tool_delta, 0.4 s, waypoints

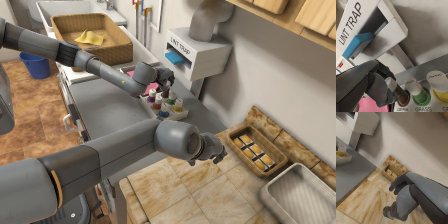R 166 495 336, 11 99 8, 85 -14 51, 44, tips 17 16 124, 26 77 125, 6 77 124, -15 77 121. L 71 570 771, 19 94 29, -51 34 -79, 27, tips 16 -24 123, 25 -67 125, 6 -69 124, -14 -63 121. Base. Camera 668, 9 69 72, 99 -13 0

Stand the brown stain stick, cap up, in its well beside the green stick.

R500500500500500500499t500500500i500501500r500499500 L500508522501499500485t503488498i499506499m500503499r500500500 B500500499
